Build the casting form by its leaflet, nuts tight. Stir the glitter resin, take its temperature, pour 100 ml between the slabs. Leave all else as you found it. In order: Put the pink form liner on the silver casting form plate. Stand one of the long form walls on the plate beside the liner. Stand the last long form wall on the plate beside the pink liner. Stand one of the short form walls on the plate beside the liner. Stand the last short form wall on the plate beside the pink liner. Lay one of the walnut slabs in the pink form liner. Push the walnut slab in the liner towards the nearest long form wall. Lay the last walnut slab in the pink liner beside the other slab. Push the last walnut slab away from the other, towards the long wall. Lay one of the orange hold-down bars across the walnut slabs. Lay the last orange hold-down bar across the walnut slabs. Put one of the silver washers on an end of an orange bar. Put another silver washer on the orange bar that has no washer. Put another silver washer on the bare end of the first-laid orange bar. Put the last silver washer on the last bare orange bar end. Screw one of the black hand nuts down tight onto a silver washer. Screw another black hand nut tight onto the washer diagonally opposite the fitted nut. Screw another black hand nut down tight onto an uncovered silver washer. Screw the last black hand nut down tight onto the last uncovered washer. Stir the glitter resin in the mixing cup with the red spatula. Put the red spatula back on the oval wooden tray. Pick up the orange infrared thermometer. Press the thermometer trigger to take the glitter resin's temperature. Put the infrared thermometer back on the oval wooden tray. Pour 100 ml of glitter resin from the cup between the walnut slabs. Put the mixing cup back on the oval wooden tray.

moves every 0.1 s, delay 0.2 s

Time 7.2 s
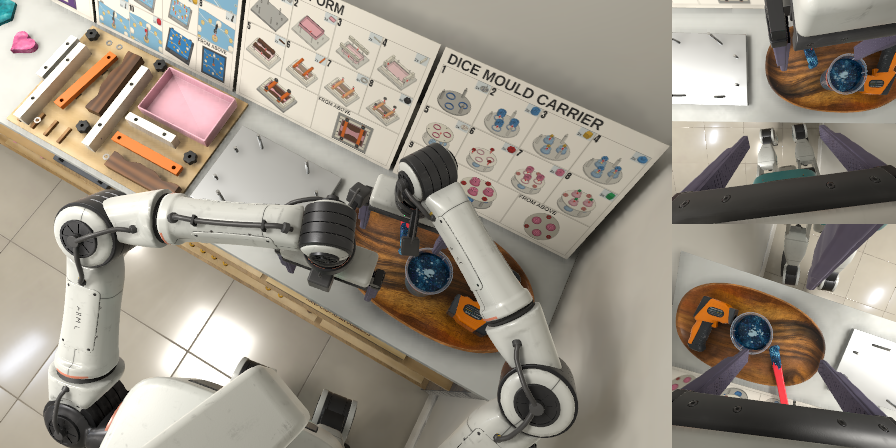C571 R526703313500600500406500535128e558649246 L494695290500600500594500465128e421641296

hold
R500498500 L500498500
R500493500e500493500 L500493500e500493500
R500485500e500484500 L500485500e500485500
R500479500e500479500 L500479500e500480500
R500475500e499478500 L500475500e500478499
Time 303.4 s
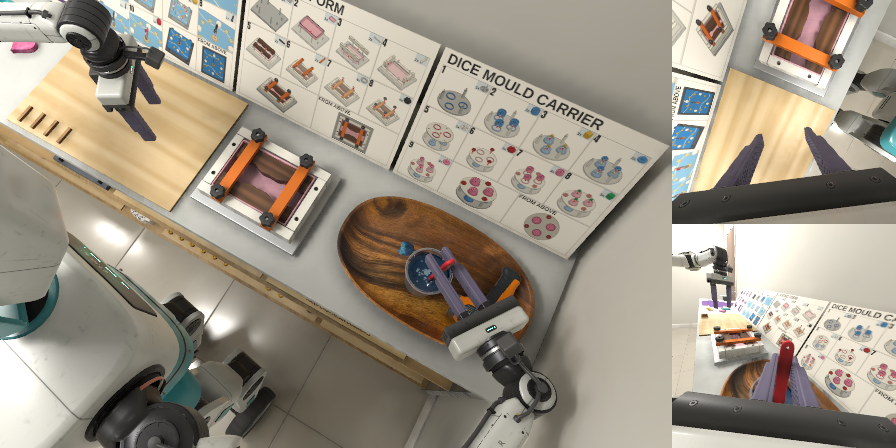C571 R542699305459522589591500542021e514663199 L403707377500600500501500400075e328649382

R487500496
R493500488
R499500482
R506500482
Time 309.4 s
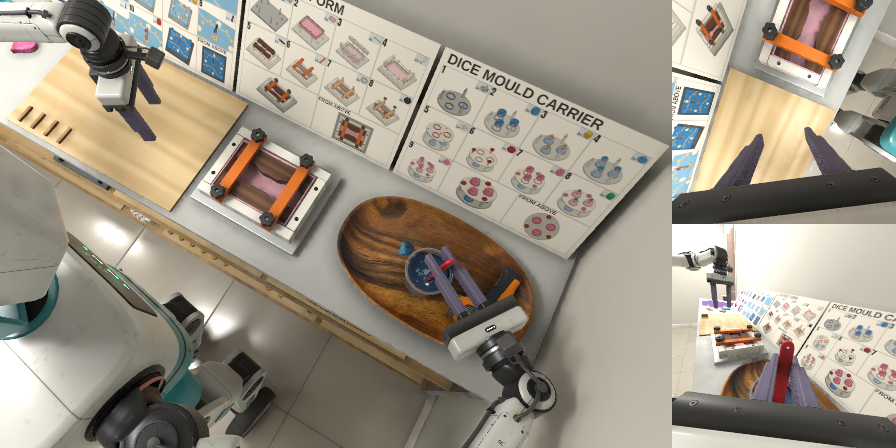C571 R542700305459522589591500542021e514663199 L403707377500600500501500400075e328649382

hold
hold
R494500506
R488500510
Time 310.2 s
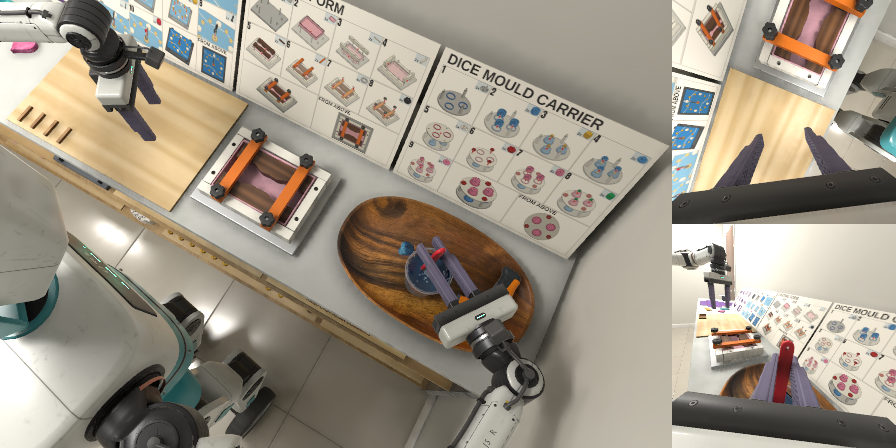C571 R537700309459522589591500542021e514663198 L403707377500600500501500400075e328649382

R506500482
R512500486
R515500494
R513500504
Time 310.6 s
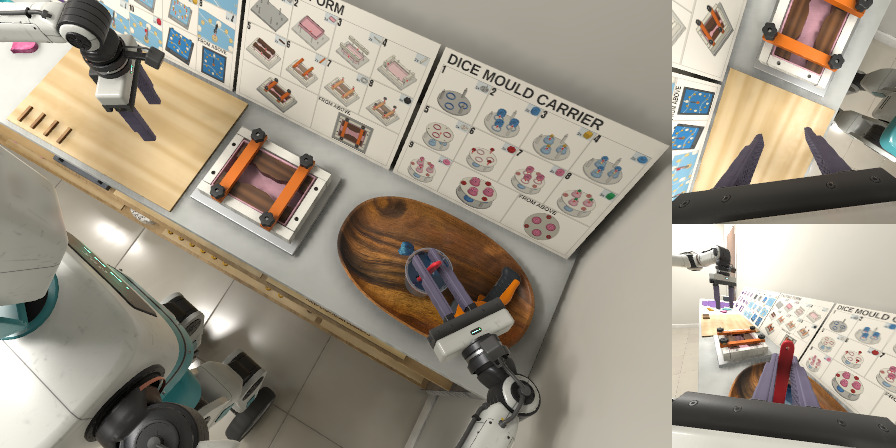C571 R537699302460522589591500541021e511662193 L403707377500600500501500400075e328649382

R507500513
R501500518
R494500518
R488500514
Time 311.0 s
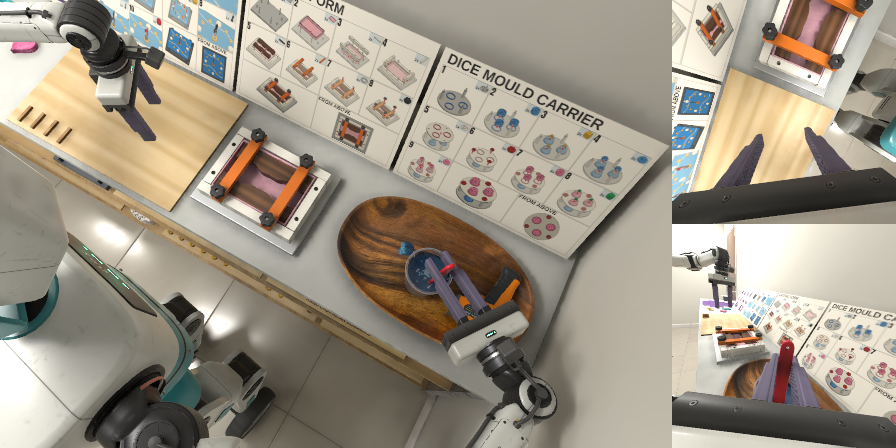C571 R542699303459522589591500542021e513663197 L403707377500600500501500400075e328649382

R486500505
R487500496
R492500488
R499500482
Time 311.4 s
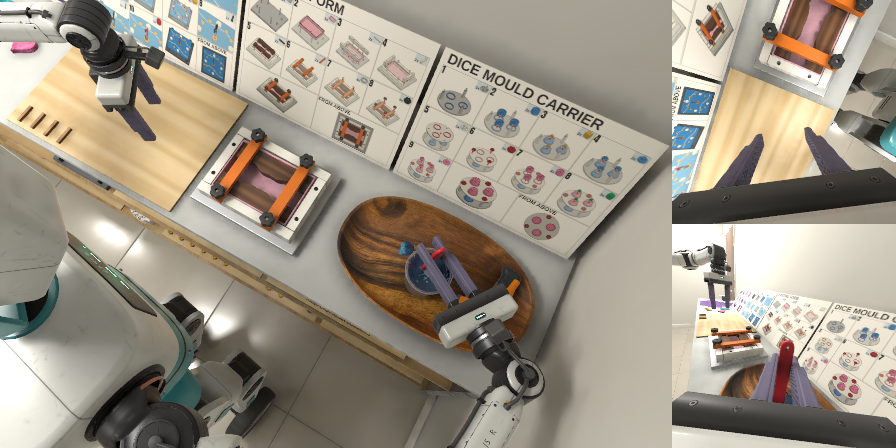C571 R537700308459522589591500542021e514663198 L403707377500600500501500400075e328649382

R506500482
R512500486
R515500495
R513500504
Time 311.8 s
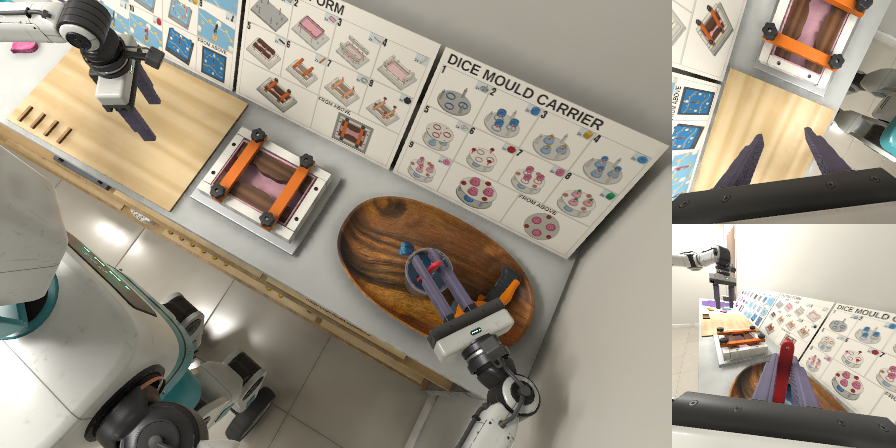C571 R537699302460522589591500541021e511663193 L403707377500600500501500400075e328649382

R507500512
R501500518e506497511
R494500518
R488499514
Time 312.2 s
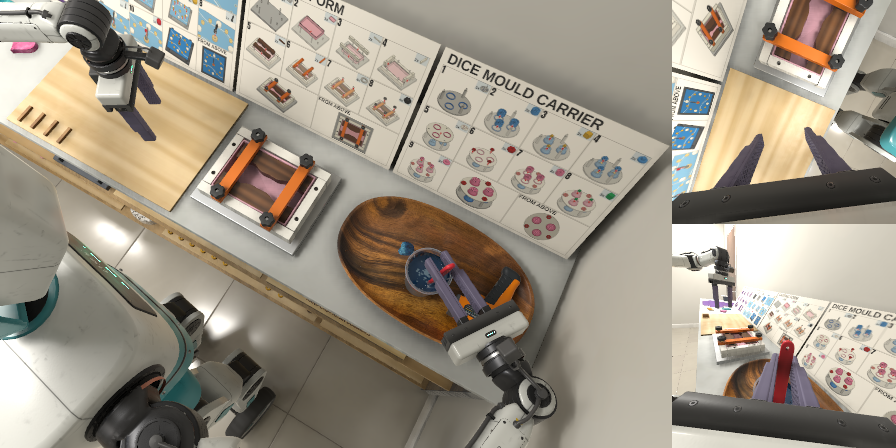C571 R541699303459522589591500542021e513664197 L403707377500600500501500400075e328649382

R486500505
R487500496
R492500488
R499499482
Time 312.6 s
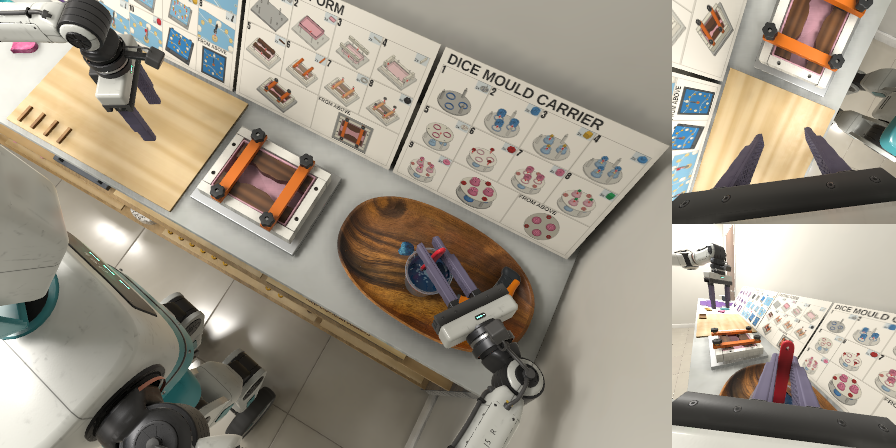C571 R537700308459522589591500542021e514663198 L403707377500600500501500400075e328649382

R507500482
R512500486
R514500495
R513500504
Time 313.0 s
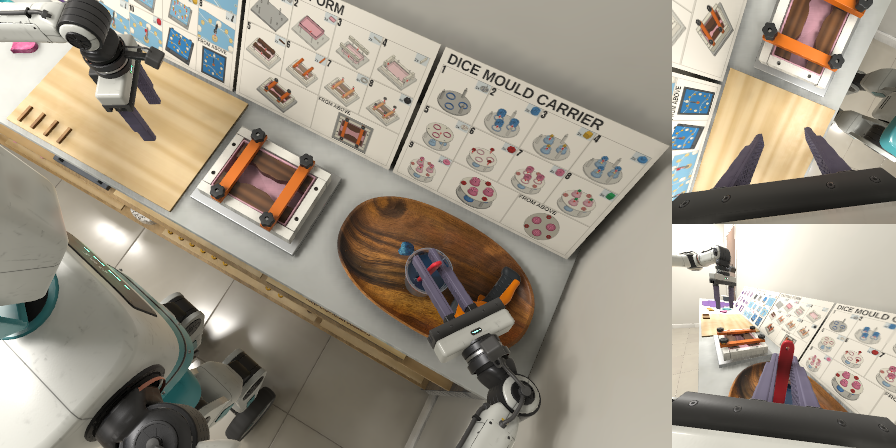C571 R537699302460522589591500541021e511662193 L403706377500600500501500400075e328649382

R508500512
R501500518
R493500518
R487500514
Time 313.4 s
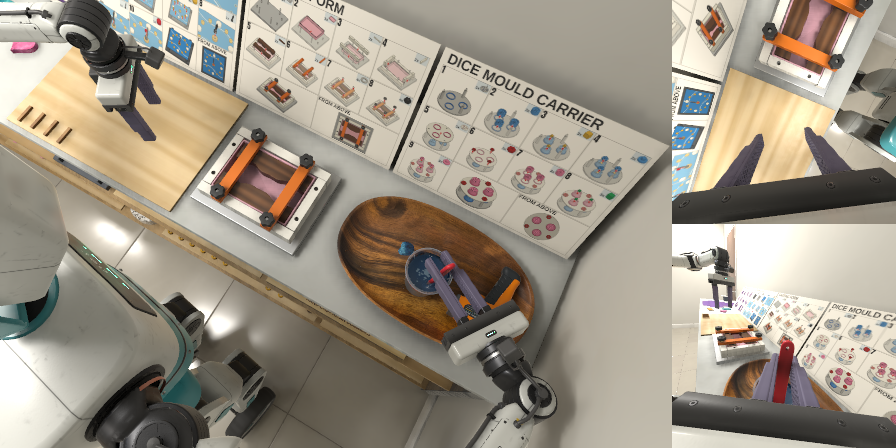C571 R542699303459522589591500542021e513663198 L403707377500600500501500400075e328649382

R486500505
R487500496
R493500487
R499499482
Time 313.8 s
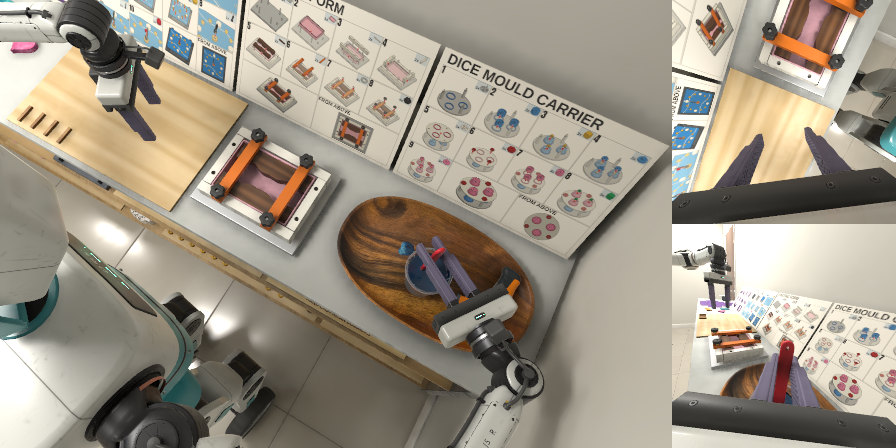C571 R537700308459522589591500542021e514663198 L403707377500600500501500400075e328649382

R506500482
R512500486
R515500495
R513500504
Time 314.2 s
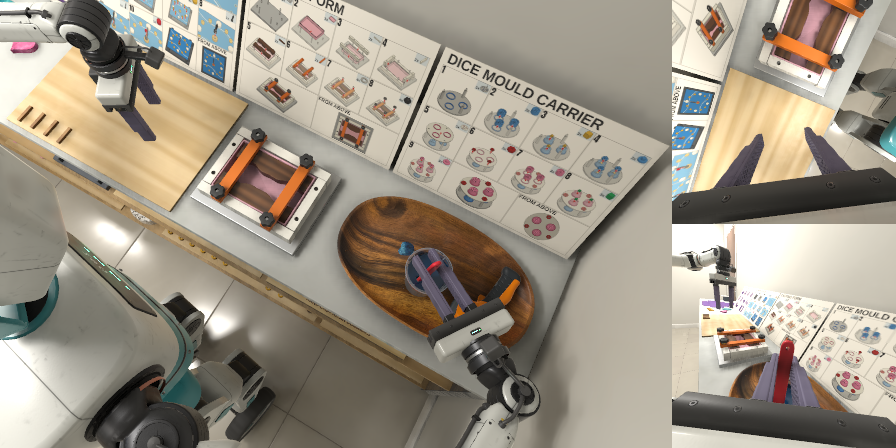C571 R536699302460522589591500541021e511663193 L403707377500600500501500400075e328649382

R507500513
R501500518
R494500518
R488500514
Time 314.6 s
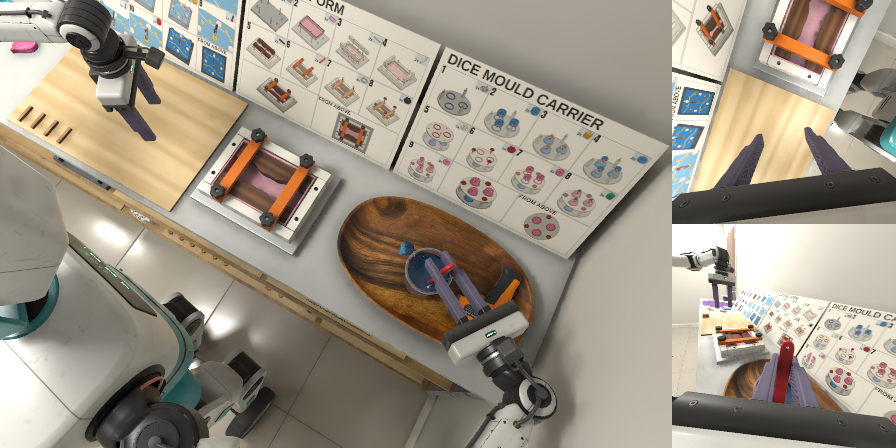C571 R541699303459522589591500542021e513663197 L403707377500600500501500400075e328649382

R486500505
R487500496
R492500487
R499500482
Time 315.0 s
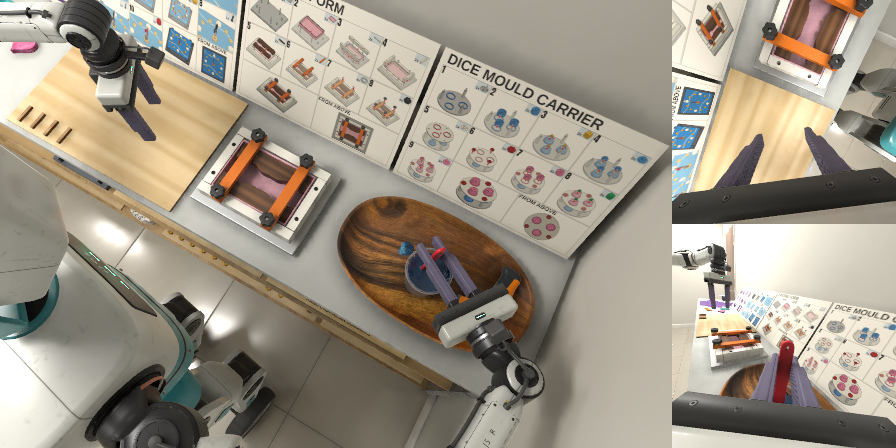C571 R537700308459522589591500542021e514663198 L403707377500600500501500400075e328649382

R507500482
R512500486
R514500495
R513500504
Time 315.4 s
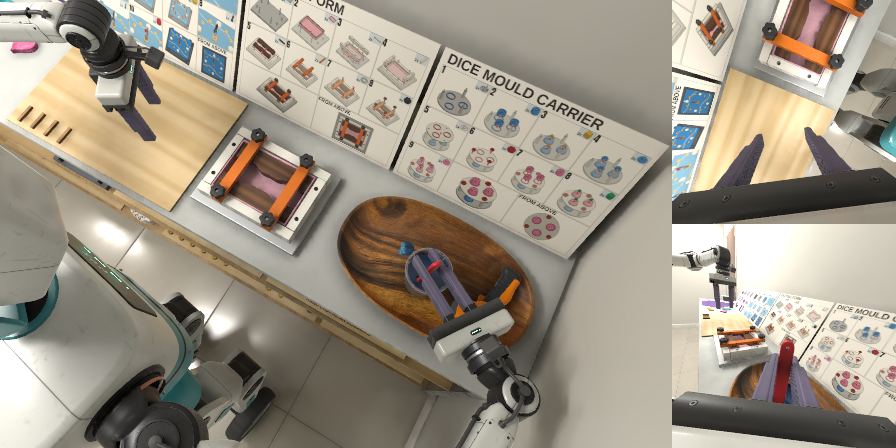C571 R537699302460522589591500541021e511663193 L403707377500600500501500400075e328649382

R508500512e507499513
R501500518e506497512
R494499518
R487500514
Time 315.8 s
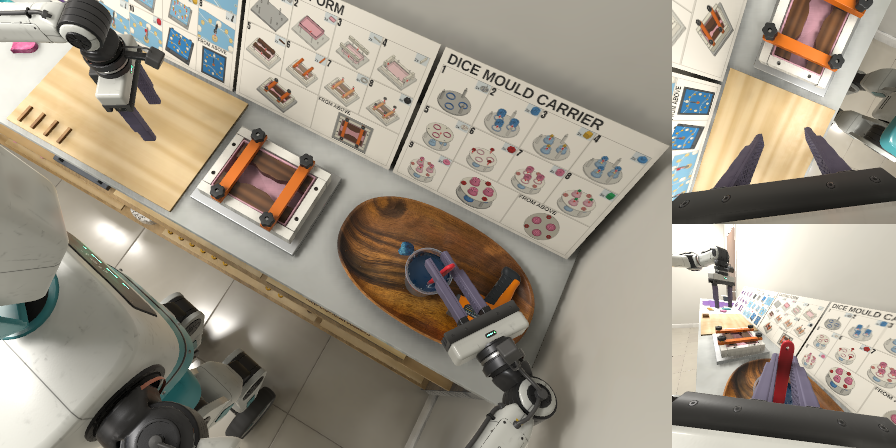C571 R542700303459522589591500542021e513663197 L403706377500600500501500400075e328649382

R486500506
R487500496
R492500487
R499500482
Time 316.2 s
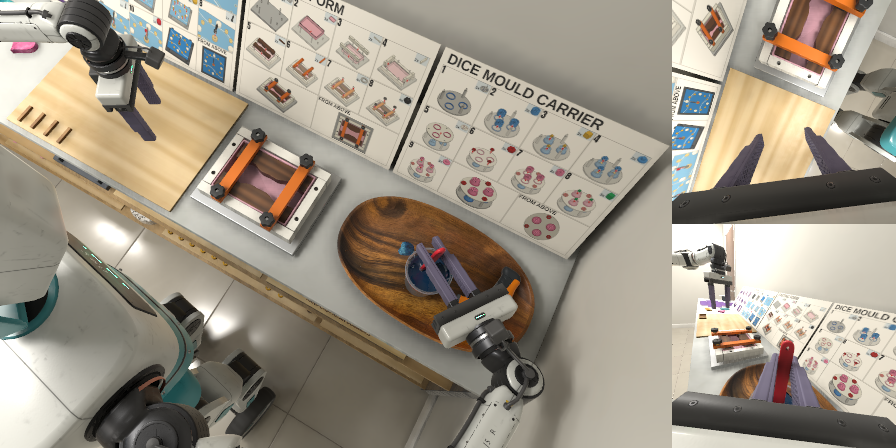C571 R537700309459522589591500542021e514663198 L403707377500600500501500400075e328649382

R507500482
R513500486
R514500495
R512499504
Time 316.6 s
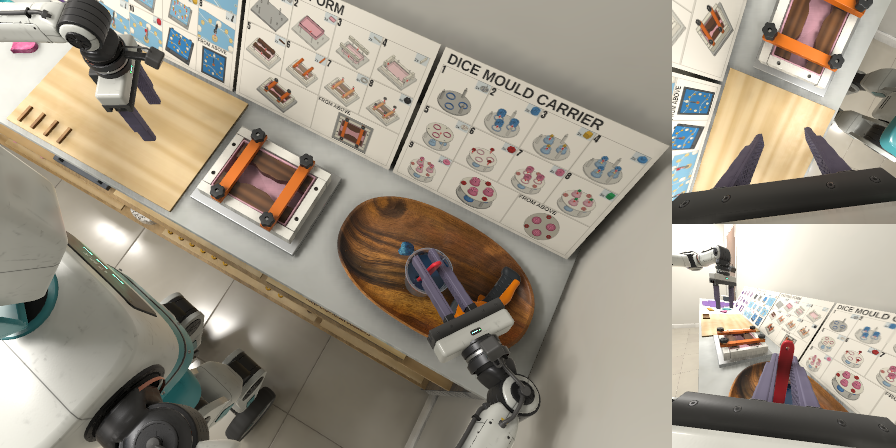C571 R537700302460522589591500541021e511662193 L403707377500600500501500400075e328649382

R502499510
R492500512
R491500508
hold
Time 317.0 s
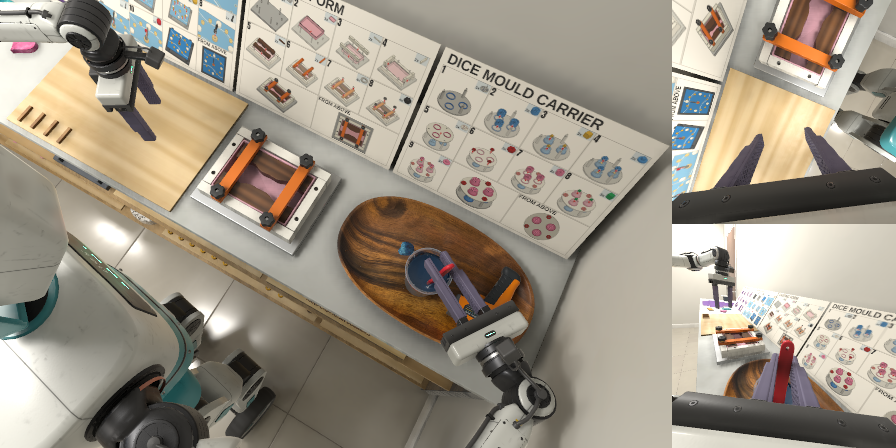C571 R541699302459522589591500542021e513663197 L403707377500600500501500400075e328649382

hold
hold
hold
hold
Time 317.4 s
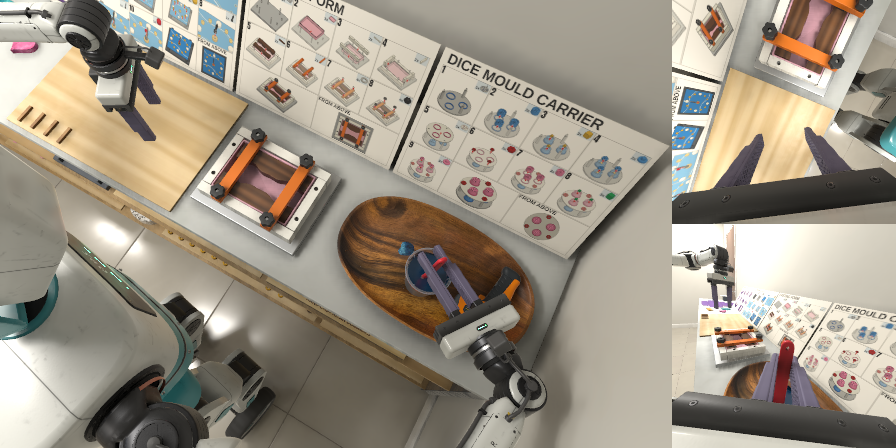C571 R538699304459522589591500541020e513663196 L403707377500600500501500400075e328649382

hold
hold
hold
R500491500
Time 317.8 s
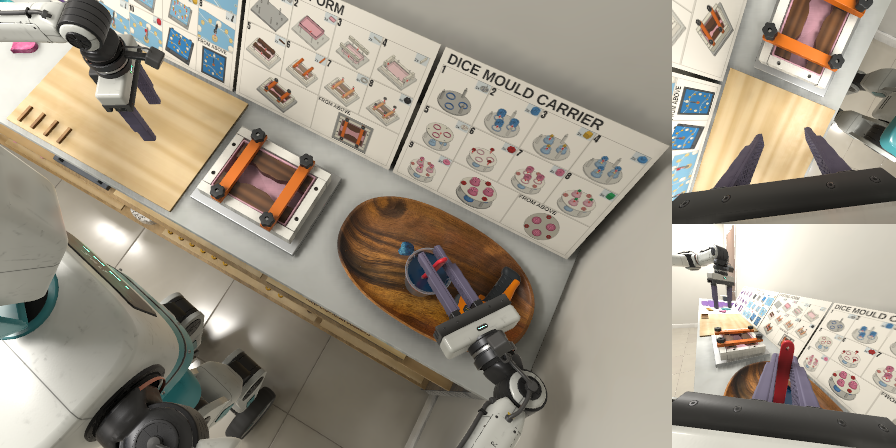C571 R538699304459522589591500542020e513663196 L403707377500600500501500400075e328649382

R500482500
R500478500
R500478500
R500478500
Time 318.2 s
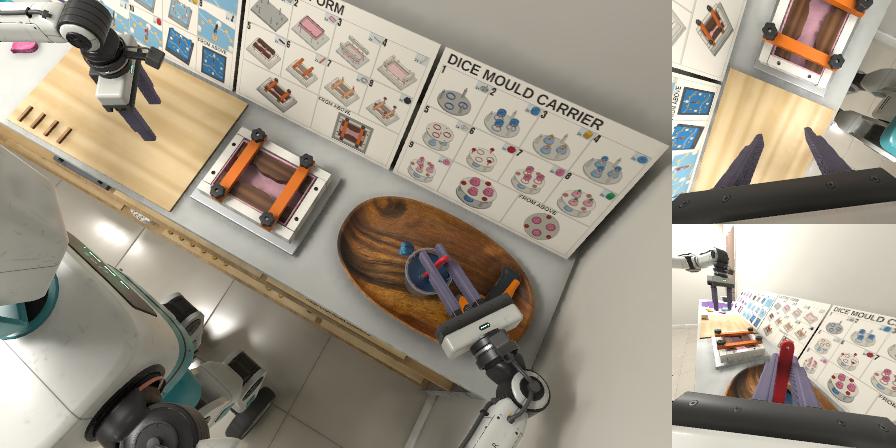C571 R539696304460522589591500541020e512662195 L403707377500600500501500400075e328649382

R500479500
R500483500
R500488500
R500490500
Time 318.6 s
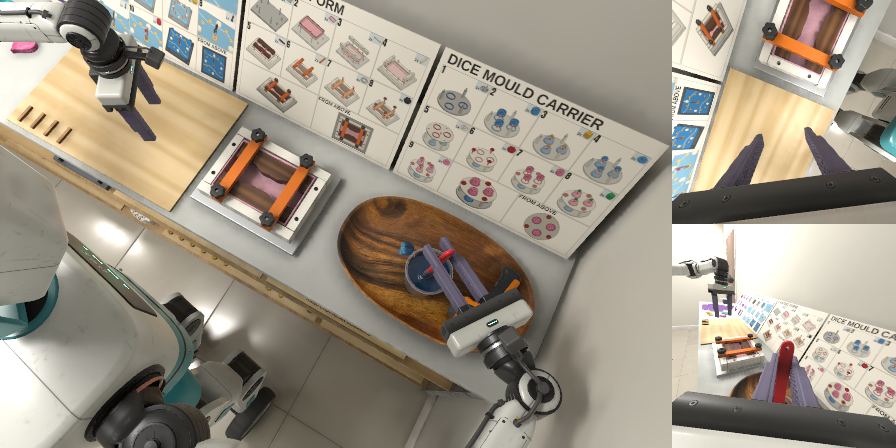C571 R539686304460522589591500541020e512661194 L403707377500600500501500400075e328649382

R500491500
R500492500
R500492500
R500491500
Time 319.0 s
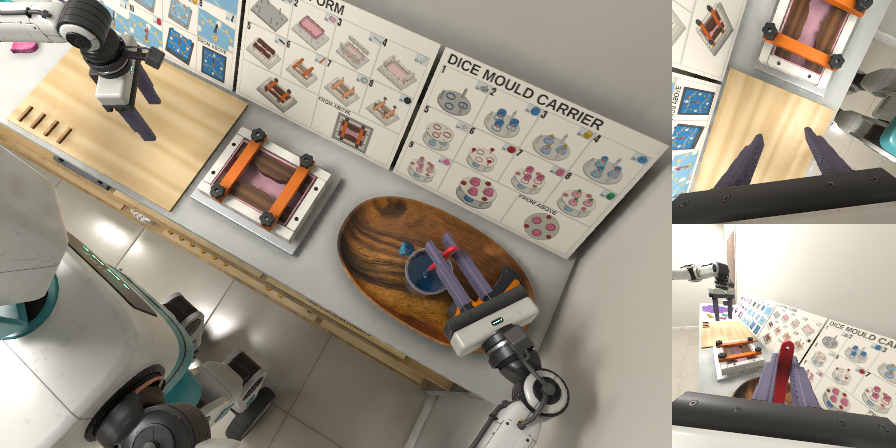C571 R539681304459522589591500542020e511660193 L403707377500600500501500400075e328649382

R500491500
R500491500
R500491500
R500491500
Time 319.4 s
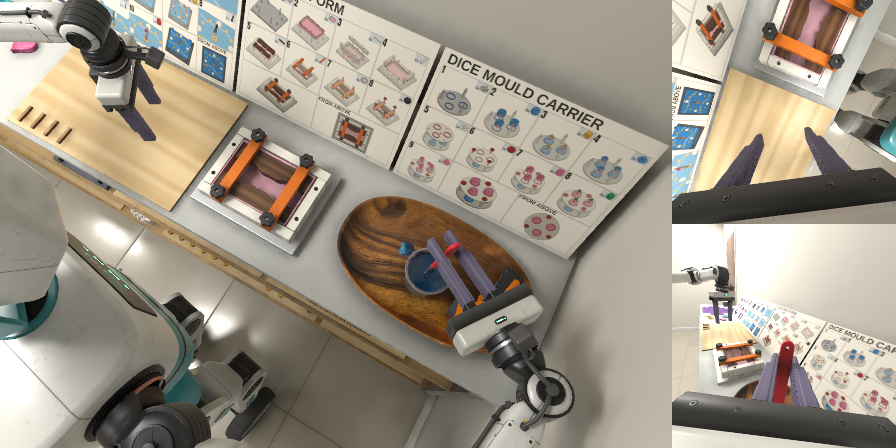C571 R539678304459522589591500542020e511660193 L403707377500600500501500400075e328649382

R500492500
R500495500
hold
hold
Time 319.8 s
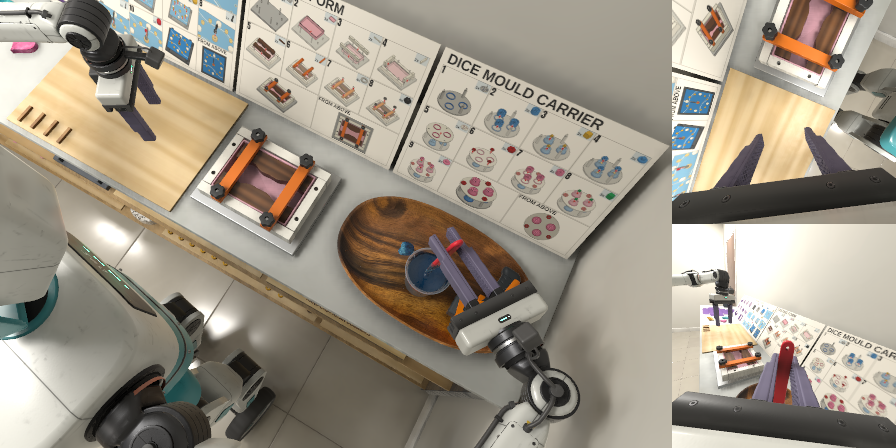C571 R539674304459522589591500542020e511659193 L403707377500600500501500400075e328649382

hold
hold
hold
hold
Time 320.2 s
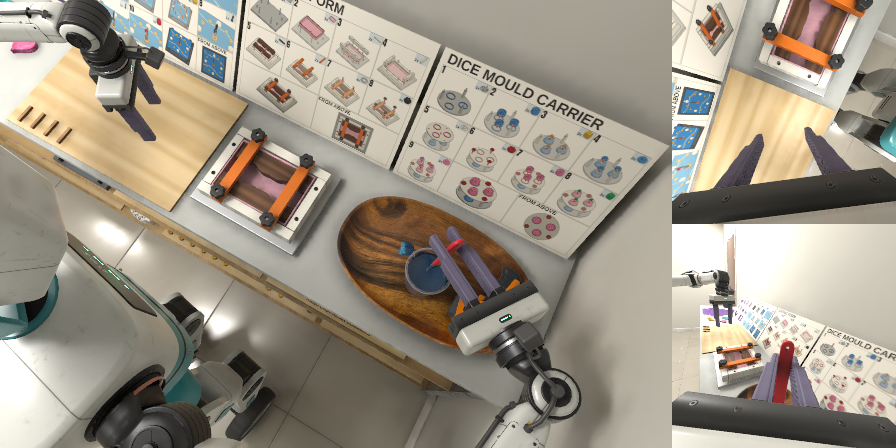C571 R539674304459522589591500542020e511659193 L403707377500600500501500400075e328649382

R499501503499500500500
R495504520491501498500
R491506538481502497500e512487526
R490509546476503496500e516481538 Le500501500
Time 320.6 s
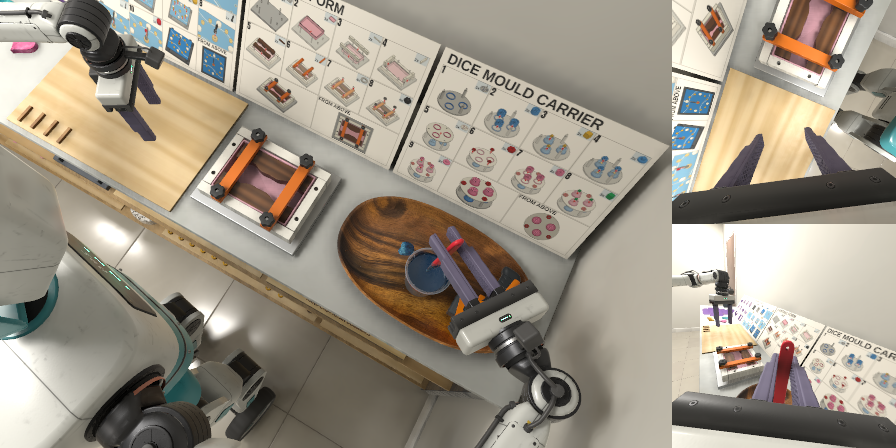C571 R538674305459522589591500541020e511659193 L403707377500600500501500400075e328649382

R491513545476504496500e514478543
R493516543476505496500
R493518540476506495500
R494523536476506494500
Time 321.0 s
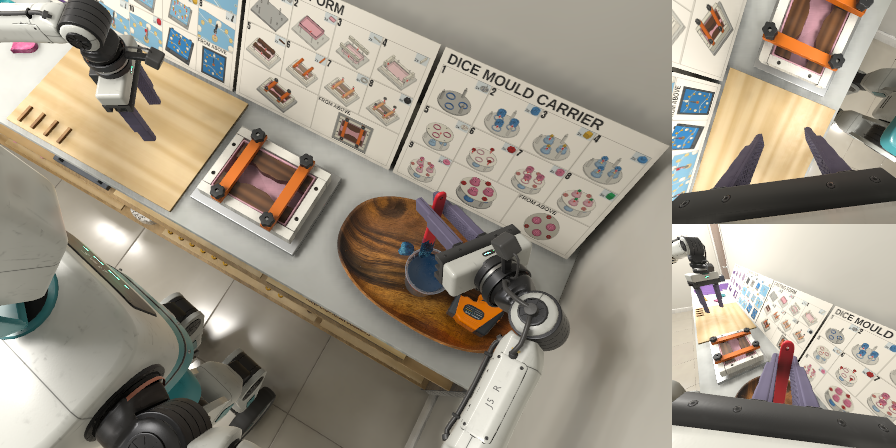C571 R534678323464551578592509537020e517652208 L402707377500600500501500400075e328649382

R497527533476506494500
R499533528476507494500
R500539524477507493500
R501544519478507493500e484493558
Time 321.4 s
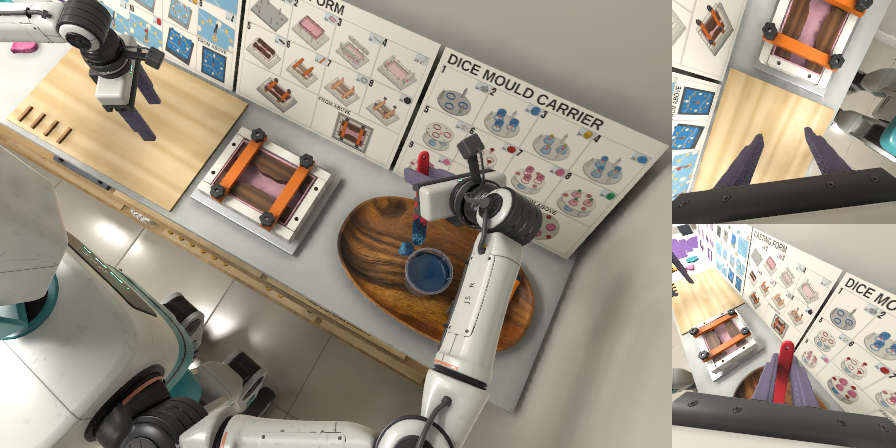C571 R532688339474579556596514525020e519642233 L403706377500600500501500400075e328649382

R503547515479507493500
R504549511480507492500
R505550508481506492500
R506547505483506492500
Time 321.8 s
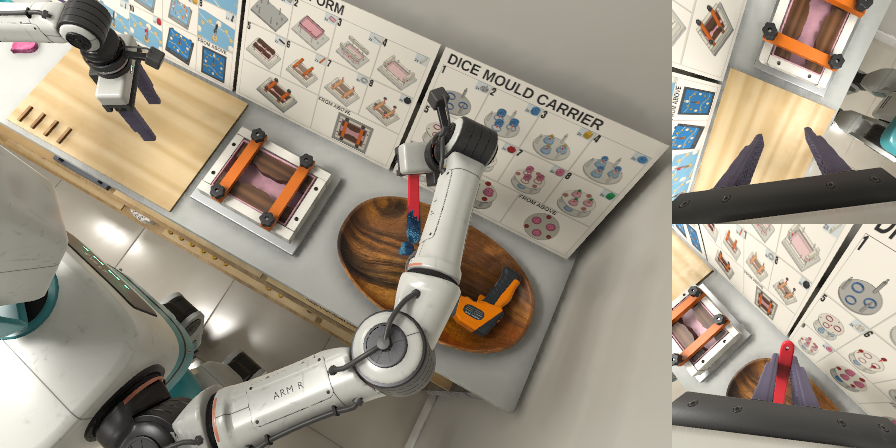C571 R533706348487595528599511511020e513639260 L403706377500600500501500400075e328649382

R505544503486505493500
R503536501492503496500
R501528500497501498500
R501519500
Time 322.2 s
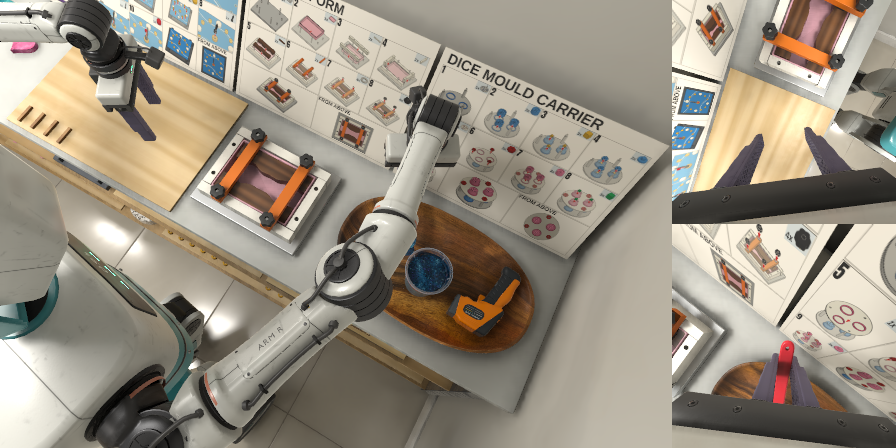C571 R535727351498600503600502500020e501652282 L403707377500600500501500400075e328649382

R500513500500500500500
R500506501
hold
R500500500
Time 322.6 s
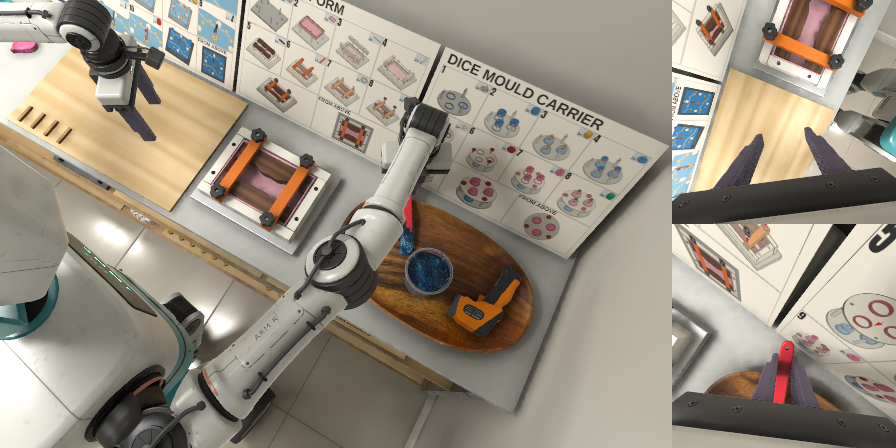C571 R535736350500600500600500499020e499658286 L403706377500600500501500400075e328649382

hold
R500500500500500500520
hold
hold
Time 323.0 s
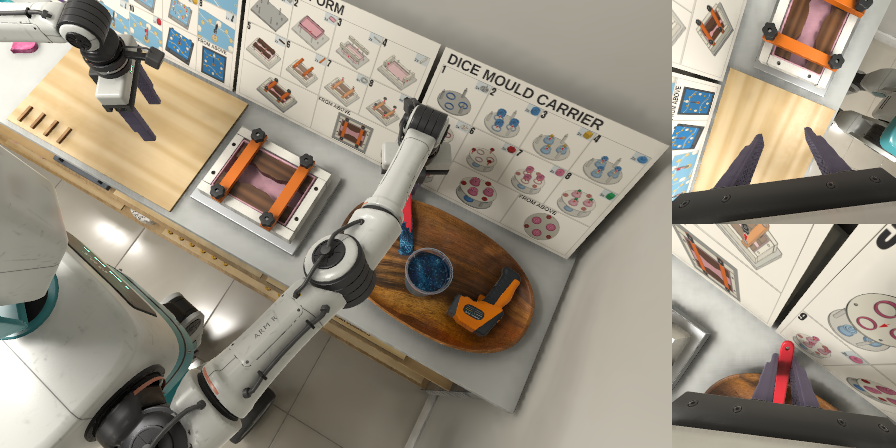C571 R535737351500600500600500499020e498658286 L403707377500600500501500400075e328649382

hold
hold
hold
R500497500
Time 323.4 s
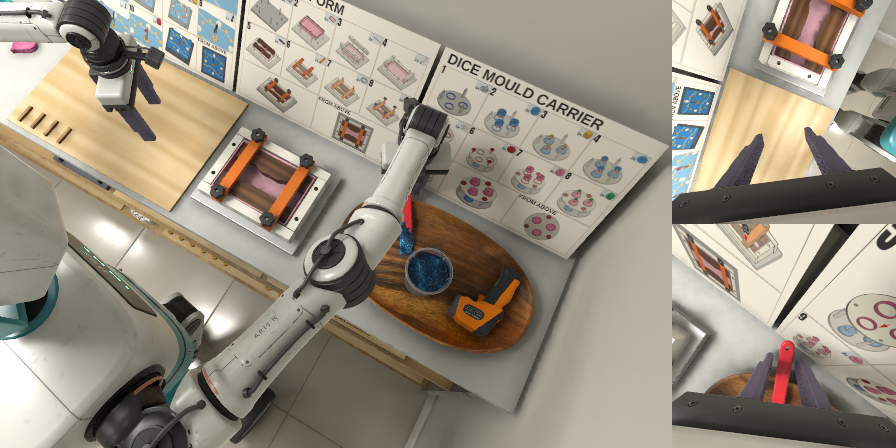C571 R535737351500600500600500499040e498658286 L403707377500600500501500400075e328649382

R500486500
R501474500
R500466499
R500463499
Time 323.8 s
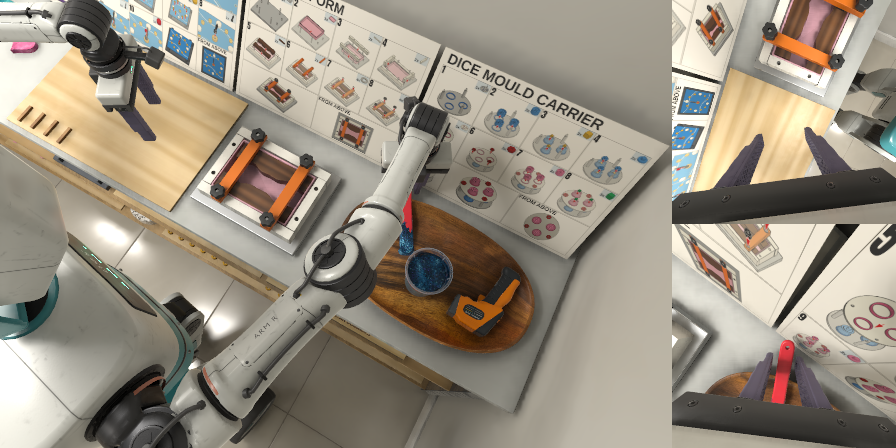C571 R535734351500600500600500499040e499657286 L403707377500600500501500400075e328649382

R501461497
R505462493499502500524
R517472480500507499500
R528485467501511499500
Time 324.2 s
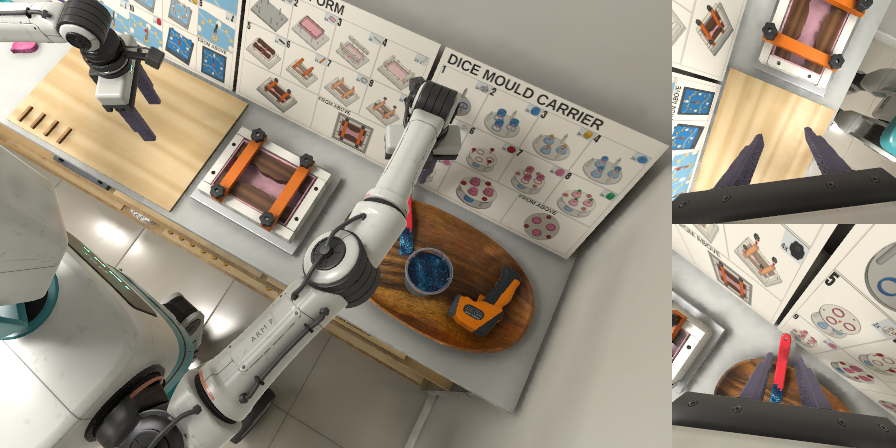C571 R536719350500600501600500499040e499649284 L403707377500600500501500400075e328649382

R535496458501513499500
R536502456501514498500e522488462
R536504456500515498500e519496464
R536504456500515498500e518504466
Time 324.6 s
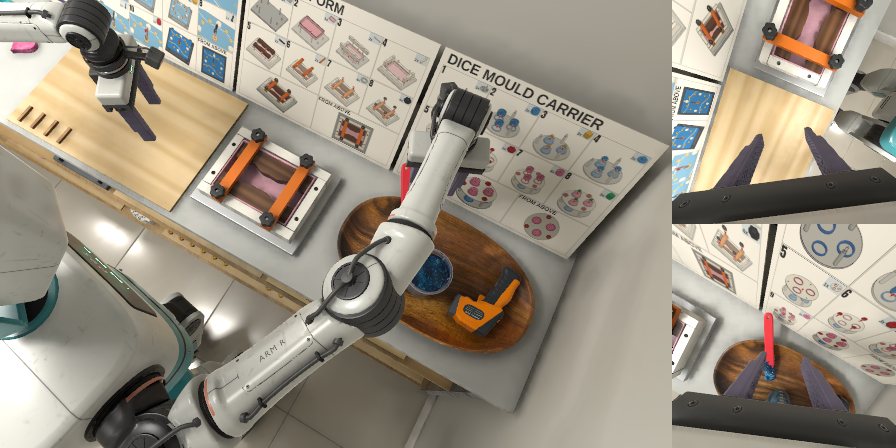C571 R546711338502600501599498485064e507642272 L403706377500600500501500400075e328649382

R537505456501514498500e515503468
R537505456501514498500
R536503457501514498500
R536503457501514498500
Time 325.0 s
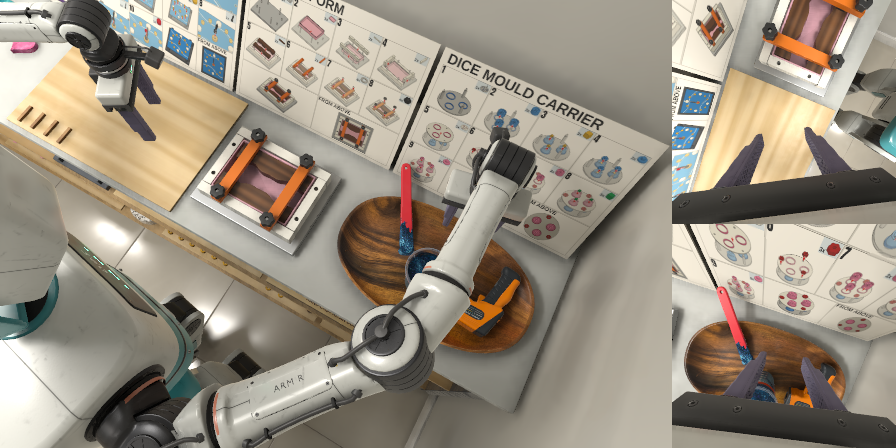C571 R562712318506600502593495463064e514641256 L403707377500600500501500400075e328649382

R534505460500513498500
R529508465500511498500
R517509479500507498500
R506510493
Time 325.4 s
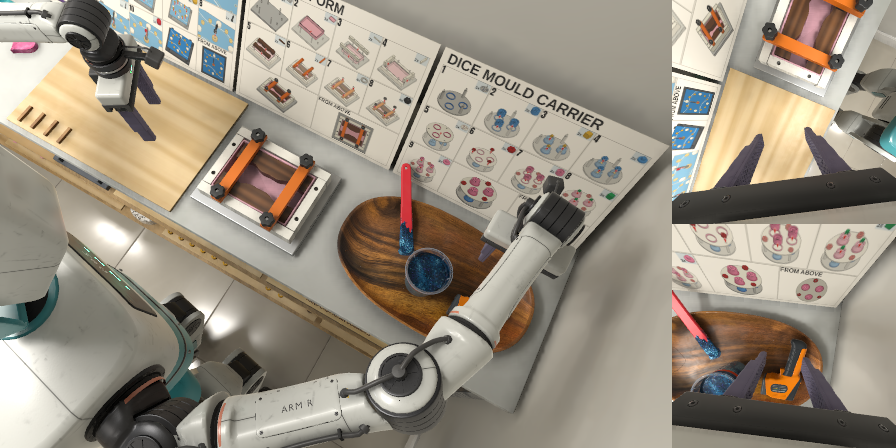C571 R578714299508600501583494444064e518643247 L403706377500600500501500400075e328649382

R501506500
hold
hold
R500500500
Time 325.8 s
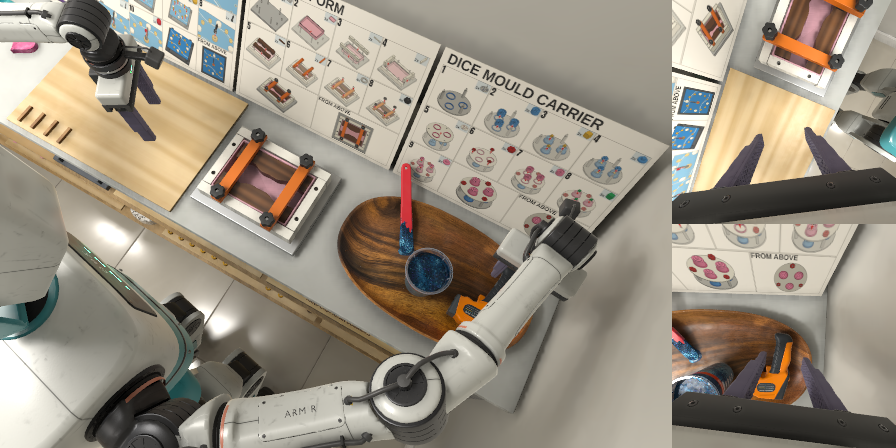C571 R582718294510599501579493439064e519645244 L403707377500600500501500400075e328649382

R500503500
R500515500501500500500
R501527500
R502532500501501499500
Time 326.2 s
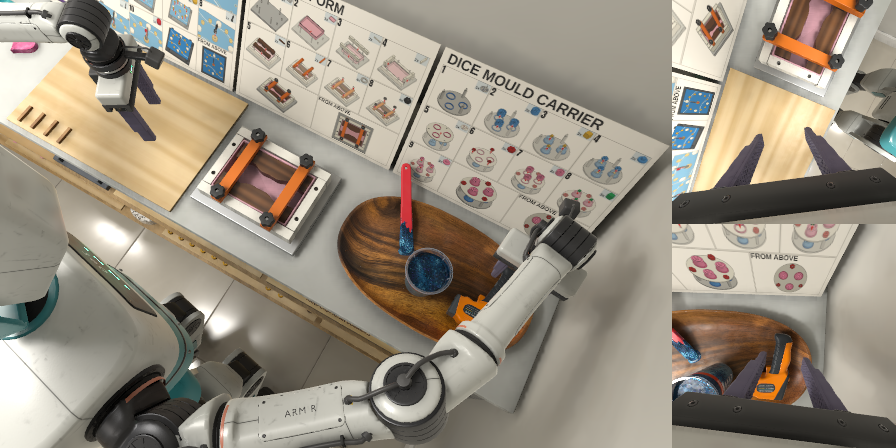C571 R582718294510599501579492440064e519645244 L403707377500600500501500400075e328649382

R501530500
R500523499
R500516500
R500508500
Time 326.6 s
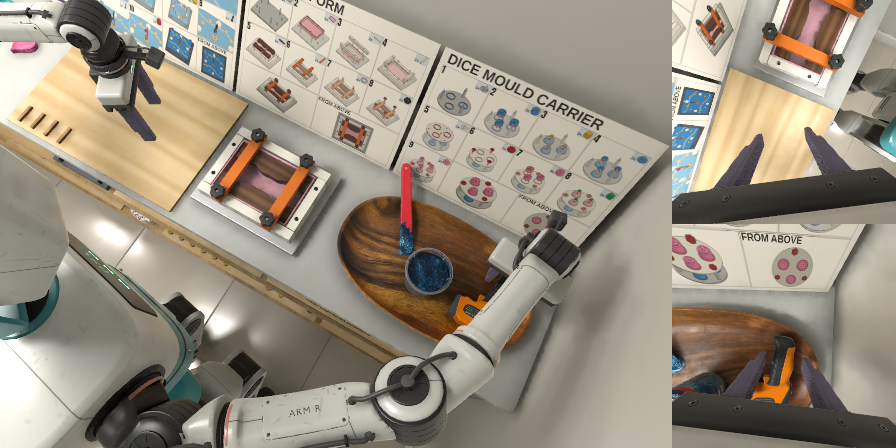C571 R583731294511599502579492439064e520651243 L403707377500600500501500400075e328649382

hold
R500500500
hold
R500500500500500500460
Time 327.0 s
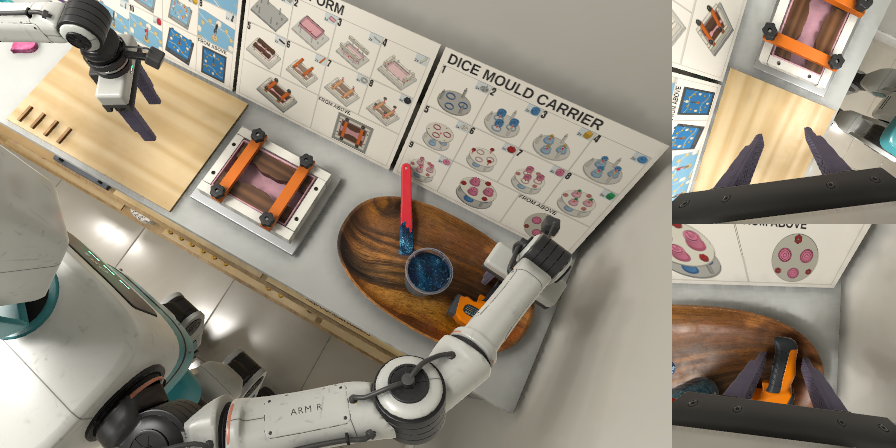C571 R582735294511599502579493439064e520653244 L403707377500600500501500400075e328649382

R500500500500500500460
R500500500500500500460
hold
hold
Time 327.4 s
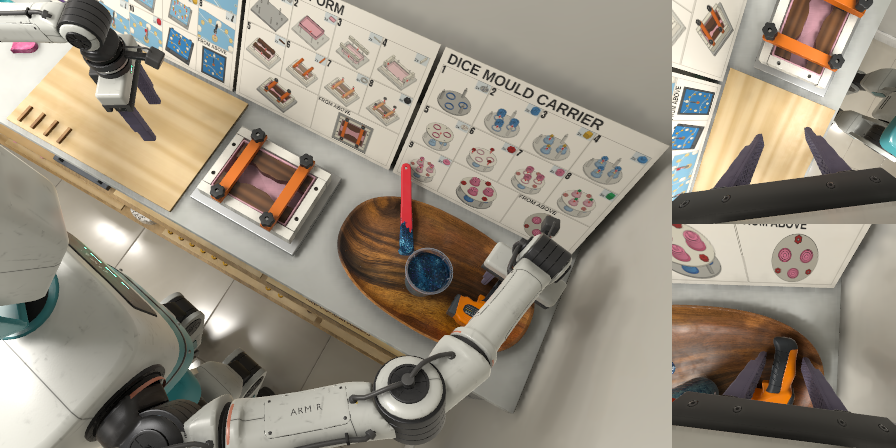C571 R583735294511599502579492439064e520653244 L403707377500600500501500400075e328649382

hold
hold
R500500500500500500460
R500500500500500500490
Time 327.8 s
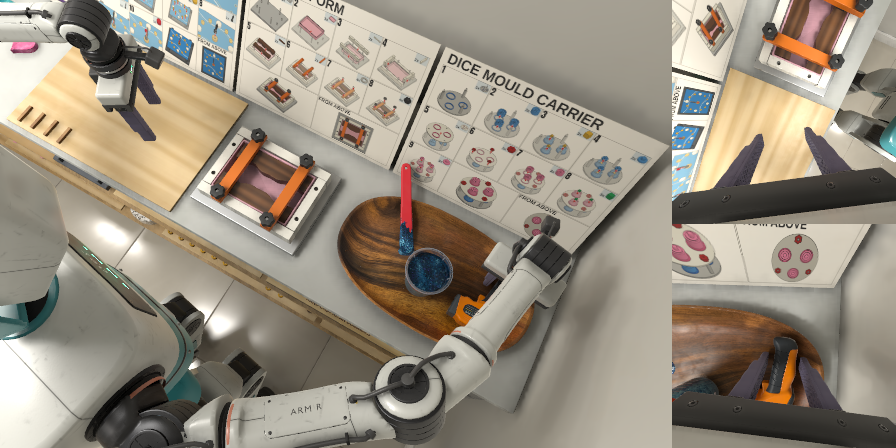C571 R583735294511599502579493439045e520653244 L403707377500600500501500400075e328649382

R500500500500500500490
R500500500500500500490
hold
hold
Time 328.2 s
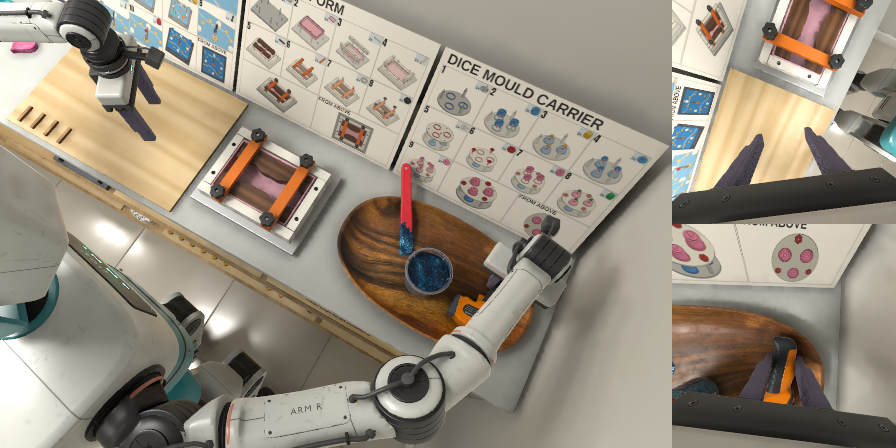C571 R583735294511599502579492439040e520653244 L403707377500600500501500400075e328649382

hold
hold
R500488500 L511499491496500497500
R500476500 L522498482492500494500
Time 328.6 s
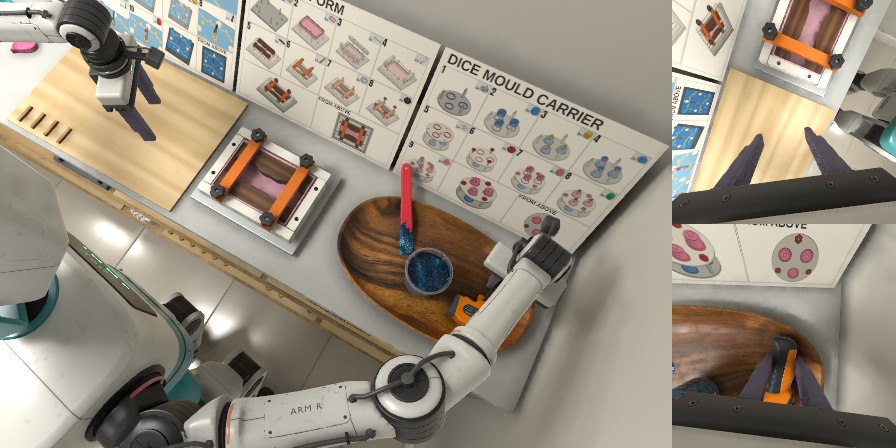C571 R583735294511599502579492439040e520653244 L403707377500600500501500400075e328649382

R500466500 L526498479490500493500
R500461499 L526498480490500493500
R497454499501503501500 L526497480491500493500
R493453499503507503500 L525497479491500493500
